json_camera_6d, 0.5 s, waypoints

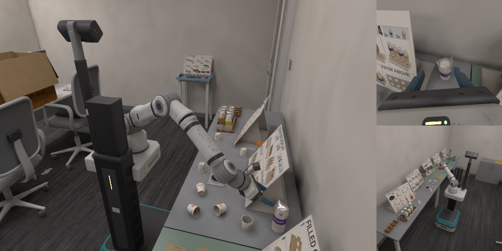R 315 281 930, 81 50 32, 9 44 -89, 74. Base. Camera 1606, -1 -90 -43
{"arm": {"position": [0.315, 0.281, 0.930], "rotation": [0.586, -0.747, -0.315, 0.086, 0.443, -0.892], "gripper": 0.074}, "base": [0.000, 0.000, 0.000]}

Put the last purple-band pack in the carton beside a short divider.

{"arm": {"position": [0.316, 0.289, 0.914], "rotation": [0.565, -0.766, -0.308, 0.085, 0.425, -0.901], "gripper": 0.074}, "base": [0.000, 0.000, 0.000]}
